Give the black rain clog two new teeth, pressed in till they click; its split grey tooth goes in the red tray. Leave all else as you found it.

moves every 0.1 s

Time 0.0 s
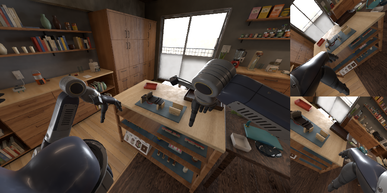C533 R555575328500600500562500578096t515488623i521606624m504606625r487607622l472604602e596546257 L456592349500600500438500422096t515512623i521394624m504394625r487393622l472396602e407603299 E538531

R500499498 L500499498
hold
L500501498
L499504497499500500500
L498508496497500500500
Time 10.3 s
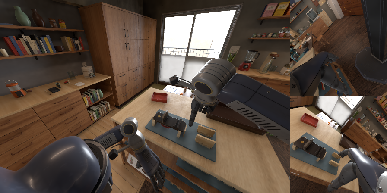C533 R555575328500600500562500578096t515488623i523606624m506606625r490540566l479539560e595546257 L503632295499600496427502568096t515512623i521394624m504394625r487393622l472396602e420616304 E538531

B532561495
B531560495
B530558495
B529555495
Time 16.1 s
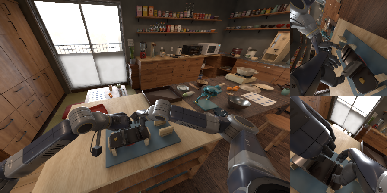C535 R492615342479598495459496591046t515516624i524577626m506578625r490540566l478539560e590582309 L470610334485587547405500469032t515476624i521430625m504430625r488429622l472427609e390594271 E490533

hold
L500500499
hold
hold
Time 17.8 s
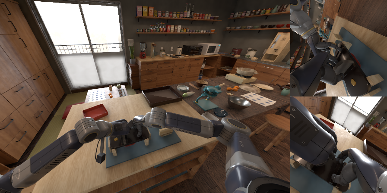C535 R488624341480598494459497591046t515516624i524577626m506577625r490540566l478539560e588587310 L469622335485587547405500469016t515469624i521439625m504438625r488439622l472437610e390602266 E490533

R501514499 Lt500496500i500505500m500505500r500505500l500506500
R501518499t500500501 Lt500496500i500501500m500505500r500506500l500506500
R501519499m500500501 Lt500496500m500500499r500501499l501506500
R501520499499501499500 Lt499500500i500503499m500501499r500502499
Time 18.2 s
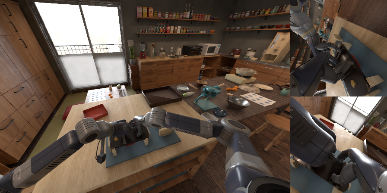C535 R488625342479598494459497591046t516516624i524577626m507578624r490540566l478539560e587588311 L469622336484587548405500469010t515466625i521441626m504441626r487441622l472445610e390602267 E490533

Lt501485495i499510497m500505498r501504498
Lt503471487i499518493m500510496
Rt499500502m499500502 Lt506462479i499523490m501513494r501507497
hold
L499499501500500500500i499523489m501513494l500501500
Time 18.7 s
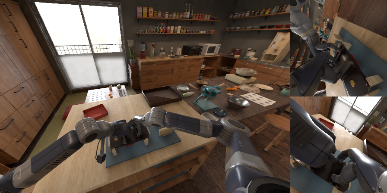C535 R488625342480598494459497591046t516516624i524577626m507577625r490540566l478539560e587587311 L469622336485587547405500469006t515463624i518443625m504442625r488442622l473446610e390602267 E490533

Rt499500501
Lt505464480
Rt498500501 L499499501
L499498501
L499494501
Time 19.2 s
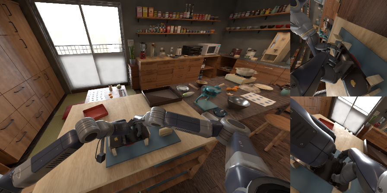C535 R488624342480598494459497591046t515516625i524577626m506577625r490540566l478539560e587587311 L469622336485587548405500469006t516463624i522443626m504442625r488442622l473447610e390602267 E490533

Rt498500500 L499491500
L500489500
Rm499501502 L500491500
R501521498 L500491501r500504499e498491504
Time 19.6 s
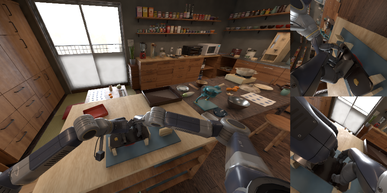C535 R488624342480598494459497591046t515516625i524577626m506577625r490540566l478539560e587587311 L469618336485587548405500469005t517463624i522443626m504443625r488444621l473447610e390600269 E490533

Rm499502502 L500492501
L500495501
L500497501
hold
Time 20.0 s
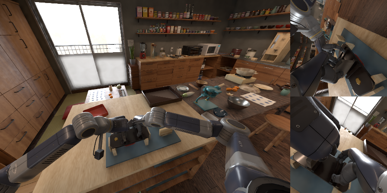C535 R488625342480598495459497591046t515516624i524577626m506577625r490540566l478539560e587587311 L469616336484587548405500469005t517463624i522443626m504443625r487444621l473447610e390598270 E490533

hold
Rm500503502
Rt499501500
Lt501463480i497524489r501505498
hold
L500501502
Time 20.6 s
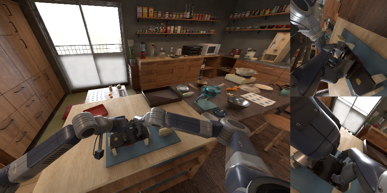C535 R488625342480598495459496591046t515516624i524577626m506577625r490540566l478539560e587588311 L469615336484587548405500469005t517463624i521442626m504443625r488445621l473447610e390598270 E490533

L500502504
hold
Rm500503502
hold
hold
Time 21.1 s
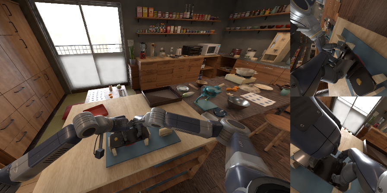C535 R488625342480598495459496591046t515516624i524577626m507577625r490540566l478539560e587588311 L469616336484587548405500469005t517463624i521442626m504444625r488445621l473447610e390598270 E490533

R501514499t498501501 L499495501t500466482i499523489m501510495r500503499
R501506499m499504502 L497489503t499471486i499520491m501509496r500502500
R503491499t498501501e502492501 L492488508500498500500t498474488i500519492m500508497r500501500
R508478501 L485490514500495500500t497477490i500517493m500507497
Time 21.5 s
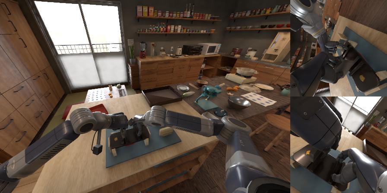C535 R489621341481598494460498592047t514517625i524577626m506580627r490540566l478539560e587585310 L467611338483587547406500467006t516464624i524443626m504443626r487443622l473447610e390595270 E490533

R520478503501501498500t501500500m500499500 L475495520499490500500t497478491r501504498
R533489505502503494500m501497499 L467503527499486500500t498479492i497515494m500507497
R541497508503505490500t501499499m501497498e519486490 L463507532500483501500t498480492i498514494e499497499
R547501510503506487500e519483489 L462508534500482501500m500506497r500502499e500496502
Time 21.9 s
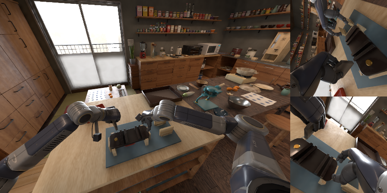C535 R505617345491600498465499594046t515517625i524577626m507578625r490540566l478539560e594580307 L452613351473587541415499447007t515465624i522443626m504443626r488444622l473447610e389594270 E490533

R549503511502505489500e523489483 L462508534499482500500t498480492i498513495e502497505
R550504511501503493500e527497476 L463508534499482500500e504497507
R550507511e529503470 L463508534500482501500e506496510
R547510510e527508467 L463508533500482501500t499481493e507496512
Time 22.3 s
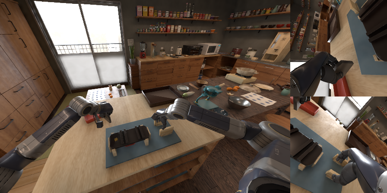C535 R527620350500600499469501595046t515516624i524577626m507577625r490540566l478539560e606578296 L434617366463588530433498426007t515464624i521443626m504443625r487443622l473447610e390592272 E490533

R537512507e519509473 L462508533500482501500e509495514
R524512504 L462507534500482501500e511493516
R512508502 L461508534500483500500e513492519
L461508534500485500500m501505498
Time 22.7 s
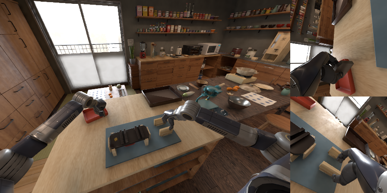C535 R536624352500600499468501595046t515516624i524577626m507577625r490540566l478539560e612581287 L417620381456588518455496411007t515465624i521443626m504443625r487443622l473447610e394589279 E490533

L461508534500490501500
L462509533500496501500
R500500499 L465511530501499500500
L470512525
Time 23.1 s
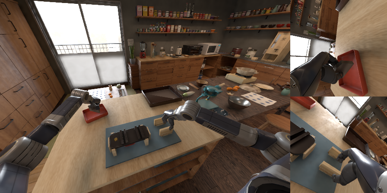C535 R536624352500600499468501595046t515516624i524577626m507577625r490540566l478539560e612581287 L401625395455588514462495408007t515465624i521443626m505443626r487443622l473447610e402585287 E490533

L480510517
L490506509
L497502503
hold
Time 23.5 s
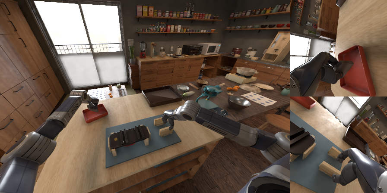C535 R536624352500600499468501595046t515516624i524577626m507577625r490540566l478539560e612581286 L396627399455588515462496408007t515465624i521443626m505443626r487443622l473447610e407584291 E490533

hold
hold
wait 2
L501499497
L501498496
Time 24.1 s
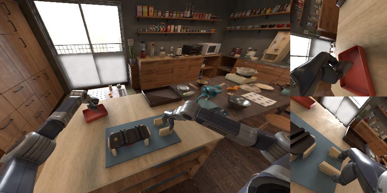C535 R536624352500600499468501595046t515516624i524577626m507577625r490540566l478539560e612581286 L397627399455588515461496408007t515465624i521443626m505443626r487443622l473447610e407584291 E490533

L500499496
hold
L500499498
hold
Rt500504500i500496500m500496500
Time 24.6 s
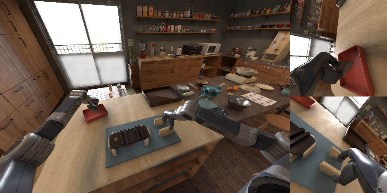C535 R536624352500600499468501595046t515516624i524577626m507577625r490540566l478539560e612581287 L396627399455588515461496408007t515465624i521443626m505443626r487443622l473447610e406585290 E490533

R500502499t500512500i500488500m500488500 L501502498
R500506499i500488500 L501506498
R499515499t500511500i500487500m500488500 L500515498502500501500
R499522499501500500500t500510500i500494500m500490500 L501521497
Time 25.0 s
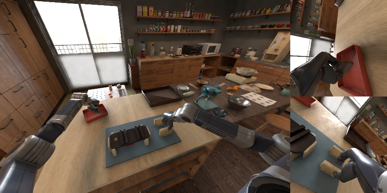C535 R536629352500600499468501595019t515529624i524562626m507564625r490540566l478539560e612583286 L397632398454587516461497408007t515465624i521443626m505443626r487443622l473447610e406587289 E490533

R500524499i500494500m500495500 L501522497502500500500
R500520500t500503500m500496500e498510498 L501518498502500500500e501507498
R500512499m500499500e499503500 L501513497
R500505499t501507497i499496498m499495498r500500499l501500499e499503500 L500507498t500486495i499510496m500504498r500501500
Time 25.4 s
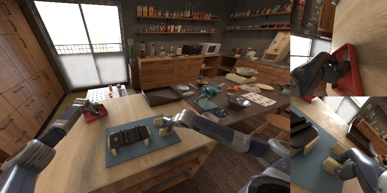C535 R536637352500600500468500595011t515533624i524559626m507559625r490540566l478539560e612587285 L397639398454587518461499408007t515465624i521443626m505443626r487443622l473447610e406591288 E490533

Rt502515495i499493497m499493497r500500497l501500497e499501501 L500504498t500495499i500503499m500501500
Rt502516495i499492497m499492497 Lt500501500i500499500m500499500r500499500l500499500
Rt502516494m500492496r500500497l501500497 Lt500502500i500498500m500498500r500498500l500497500
Ri498491497r500500497l501500497 L499503499t500503500i500497500m500496500r500496500
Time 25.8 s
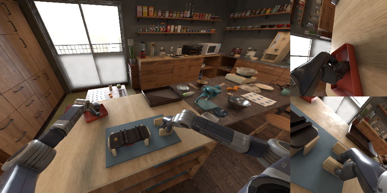C535 R536637352500600500468500595007t515536624i524558625m506558625r490540562l479539556e612588285 L397640398454587518461499408011t515467624i521441626m504441626r487442622l472445610e406591288 E490533

Rm500491496 Lt500504500i500496500m500495500r500495500l500496500
Rt501515495m499492497r500500497l500500498 Lt500510500i500488500m500489500r500491499l501487500
Ri499492497r500501497l500500498 Lt501508500i500490500r500490500l500485500
Rt501515495l500501498 Lr500492500
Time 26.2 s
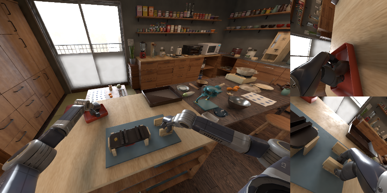C535 R536637352500600500468500595007t515535624i524557625m506557625r490541559l479539553e612588285 L397641398454587518461499408030t515476624i521430626m504431626r487432622l473432610e406591288 E490533

Rt502514496i499493498m500493497r500501498l500501498 Ll500493499
Rt501513496m500494497r500501498
Rt501512496i499494498l500501499
Rt501511497i499495498m499495498r500501499l500501499
Rt501509497i499496498m499496498 L500499498
Rt501508498r499501499l500501499
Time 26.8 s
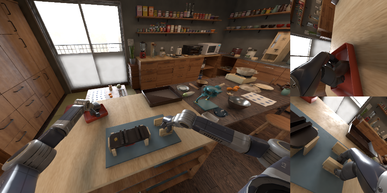C535 R536637352500600500468500595008t515535624i524558625m506558625r490542557l478541551e612588285 L397641398454587518461499408032t515477624i521430626m504430626r487429622l473427609e406591288 E490533

Ri499496499
Rt501509497i499495499
Rt501511497m500495498r500501500 L500498499
Rt501510497 L500494499
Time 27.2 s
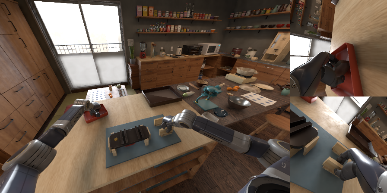C535 R536637352500600500468500595008t515535624i524557625m506557625r490543556l478542551e612588285 L397640398454587518462499408032t515477624i521430626m504430626r487429622l473427609e406591288 E490533

L501482498
Rt500508497i499496498m500496498 L500473498
Rt500507498 L500474499
L500482499
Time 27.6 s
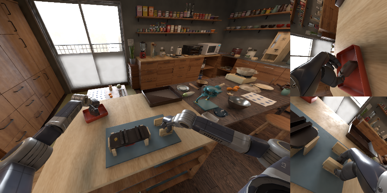C535 R536637352500600500468500595008t515534624i523557625m506557625r490543556l478542551e612588285 L397631398454587518461499408032t515477624i521430626m504430626r487429622l473427609e404588288 E490533

Rt501510497 L500491499
Rt501513496i499494499m500494498
Rt501514495i499494498
Ri499493498 L501499498
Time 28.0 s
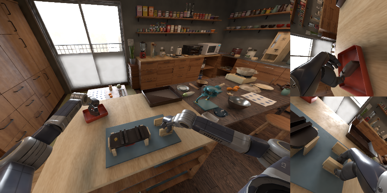C535 R536637352500600500468500595007t515535624i523557625m507557625r490543556l478542551e612588285 L397629398454587518461499408032t515477624i521430626m504430626r487429622l473427609e404587288 E490533

Rt501512496i499494498
Rt501510497
Rt500509497i499495498m499495497
R500496499t500509498m499495498 L501498496
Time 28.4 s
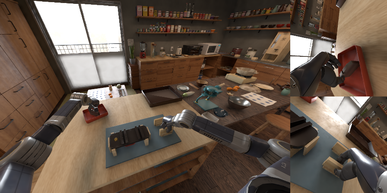C535 R536637352500600500468500595008t515535624i523557625m507557625r490543556l478542551e612588285 L397629398454587518461499408032t515477624i521430626m504430626r487429622l473427609e404587288 E490533

R500490499t500508498i499496499m499496498 L502495491t500503500i500497500m500496500r500496500l500497500
R499478498t501510497m500495498 L504490481t500512500i500488500m500488500r500488500l500492500
R499466498500499500500t501509497 L506484472t500520500i500481500m500482500r501485501l500485500
R499458498500496500500t501508498m500496499 L508481466t500525500i500476500m500476500r501482501l500481498e476501476
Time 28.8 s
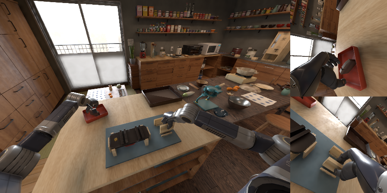C535 R536626352500600500467500594008t515535624i523558626m507557625r490543556l478542551e612583286 L399624389454587518461499408062t515491625i521414626m504415626r488416622l472415609e398589282 E490533

R499457499500491500500t500506498i500497498 L509480462t500525498i500476498m500475499r500475500l500480495
R495465498500486500500i500497499m499497499l501500501e502481503 L509479461
R488476496500483500500t500505498i500498499r500499501l501499501 L510479462l500491495
R478487493500481500500t500506498l501499502 L509479463r500496499
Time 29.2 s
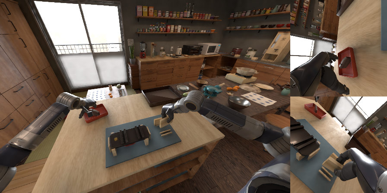C535 R532612351500600500447500585009t514534624i524558625m506558626r490543557l478541551e613575288 L403615373454587519461499408096t515512623i521395624m504394625r487394622l473399604e388589271 E490533

R470495492500481501500t500507498i499496499m500496498 L509479463t500501500
R465499490500481501500t501510497m500495497l500501500e486502518 L509479462e488495482
R464500489501481501500t501512497i499495498m500494497r500501499e484501519 L510479462e489493483
R464500489501482500500t501511497e482502520 L509481465e491494486
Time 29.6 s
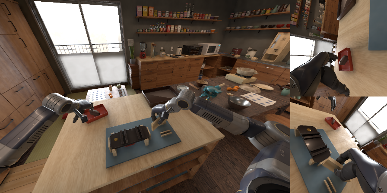C535 R517612347499600501425499566008t514535624i523557625m506557625r490543557l478542552e607576295 L407607356454587519461499408096t515512623i521395624m504394625r487393622l473399604e382589263 E490533

R464500489500482500500l500500499e479503522 L507484470l499497498
R464499490500481501500m499495498r500500499e478503521 L505489481
R465499490500481501500e477503520 L503494491
R465499490500481501500e474504520 L501497496
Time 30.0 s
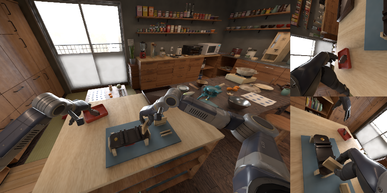C535 R501612343499600500409499541008t514535624i523557625m506557625r490543556l478542551e598577304 L409602350454587518461499408096t515512623i521395624m504394625r487393622l473399604e380587259 E490533

R465500489500481501500e473504519
R465500489500481500500e471502519
R464499489501482500500e469503518
R464499490501482501500e466502517
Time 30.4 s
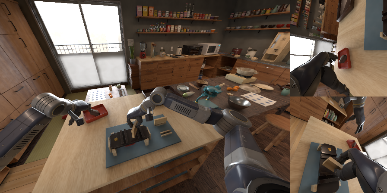C535 R487612339499600500401499517008t514535624i523557625m506557625r490543556l478542551e585578313 L409602349454587518462499408096t515512623i521395624m504394625r487393622l473399604e380587259 E490533

R465500490500481501500e466502515
R468502490500481501500
R472505491500481500500
R481507493500482500500
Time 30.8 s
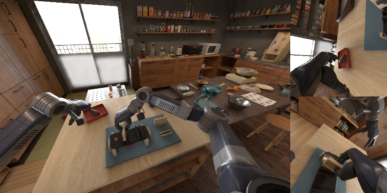C535 R471614335499600500401499484008t514535624i523557625m506557625r490543556l478542551e570579319 L409602349454587518461499408096t515512623i521395624m504394625r488393622l473399604e380587259 E490533

R490507496500483501500
R497504498501487501500
R500501499501493501500
R501499499500497500500
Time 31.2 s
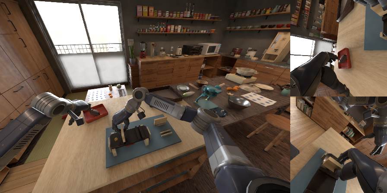C535 R469615335498600500405498468008t514535624i523557625m506557625r490543556l478542551e564582319 L409602349454587518461499408096t515512623i521395624m504394625r487393622l473399604e380587259 E490533

hold
hold
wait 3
R502500499 L501499500
hold
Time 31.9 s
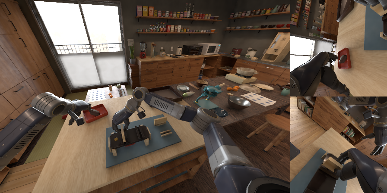C535 R469615335498600500405498468008t514535624i523557625m506557625r490543556l478542551e564582320 L409602350454587518461499408096t515512623i521395624m504394625r487393622l473399604e380587259 E490533

Rt500510497i499496499
hold
R501499499
hold
Rt500509497
R502500499i500496499
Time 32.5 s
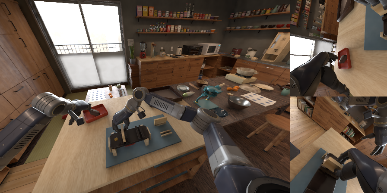C535 R469615335498600500405498468008t514535624i523558625m506557625r490543556l478542551e564582320 L409602350454587518461499408096t515512623i521395624m504394625r487393622l473399604e380587259 E490533

R502501499501499501500
R501503499
R501504499500499501500t500508498
R501505499500500501500e502502499
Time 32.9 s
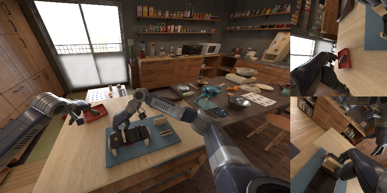C535 R470617335497600500406497467008t514535624i524557625m506557625r490543556l478542551e565583319 L409602350454587518461499408096t515512623i521395624m504394625r487393622l473399604e380587259 E490533

R501506499t500513496i499494498m500493497r500500501l501500501e502502499
R501508499t502523491i498490496m500489494e501503499
R501510499t503529487i497486494m499485492
R501510499
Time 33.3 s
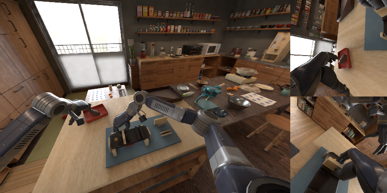C535 R470621335496600500406497467006t514536624i523557625m506557625r490543557l478542552e566584319 L409602350454587518461499408096t515512623i521395624m504394625r487393622l473399604e380587259 E490533

R501509499t503529487r500500499
R502511499i498486494m501485492l500500499
R502512500
Rt505529487i498485494m501486493
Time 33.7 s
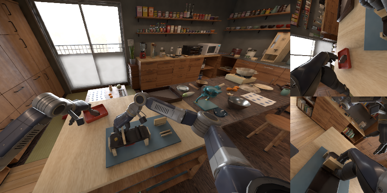C535 R469622335495600501406496467006t513536624i523556625m505556624r490543556l478542551e566586319 L409602350454587518461499408096t515512623i521395624m504394625r487393622l473399604e380587260 E490533

R501510500
R501507500
R501504500
R501500499
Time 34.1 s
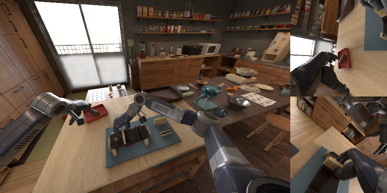C535 R469621335496600500406496467006t514536624i524556625m504556624r490543556l478542551e565585319 L409602350454587518461499408096t515512623i521395624m504394625r487393622l473399604e380587259 E490533

R501496499
R501495499
R501494499
hold
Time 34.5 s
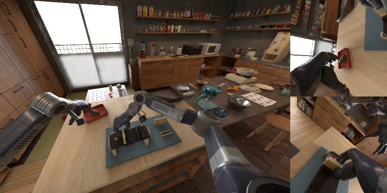C535 R470620334496600500406497467006t514535624i524556625m504556624r490543556l478542551e566585319 L409602350454587518461499408096t515512623i521395624m504394625r487393622l473399604e380587259 E490533

hold
hold
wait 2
R501501499t502517494i498492497m501492497
R501502499t500502500i500499500m500499500
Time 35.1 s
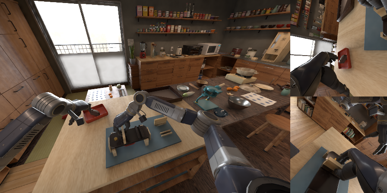C535 R470620334496600500406497467006t514535624i524556625m505556625r490543556l478542551e566585319 L409602350454587518461499408096t515512623i521395624m504394625r487393622l473399604e380587259 E490533

R501501499t500499500i500501500m500501500
R501500499t500498500i500503500m499503500
Rt500497499i500504499m499504499
Rt500494500i500508500m500507500r500499502l500499501
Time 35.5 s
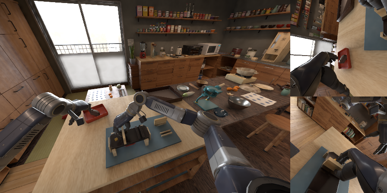C535 R470621335496600500406497467013t514532624i524559625m504559625r490543556l478542551e566585319 L409602350454587518461499408096t515512623i521395624m504394625r487393622l473399604e380587259 E490533

R501499499t501490500i500511500m501510500l500498504
R501496499t501493500r500498506l500499503
R501485499t501496500m501505500r500499504l501499505
R502474499e498483504
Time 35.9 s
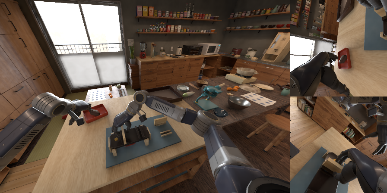C535 R470618335496600500406497467031t514524624i524570625m505569625r490541561l478540555e565584319 L409602350454587518461499408096t515512623i521395624m504394625r487393622l473399604e380587259 E490533

R505472501m501501500r500500502l500500503
R510477505500501500500r500500502l500500502
R518487511500506500500r500500502
R526497516500512500500r500500502l500500501
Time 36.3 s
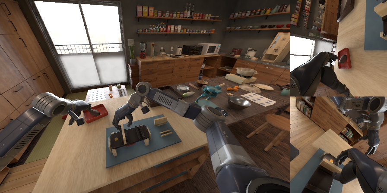C535 R474609337497600501404497471032t515523624i524570625m506570625r490541563l478540558e569578319 L409602350454587518461499408096t515512623i521395624m504394625r487393622l473399604e381587259 E490533

R530501518500515500500r500500502l500500501e527501492
R530501518499517500500e527499491
R531501518499519500500r500500501
R530501519500519500500i499500500
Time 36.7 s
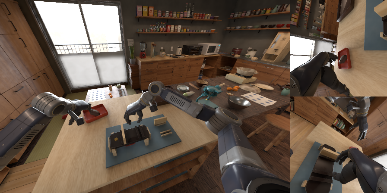C535 R487609346497600501400497497032t515523624i524570625m506570625r490541565l478540559e581579315 L409602350454587518461499408096t515512623i521395624m504394625r487393622l473399604e380587259 E490533

R530501519500518499500l501499501
R530501518500518499500e521497489
R530501518500519500500e520495489
R530500519500519500500
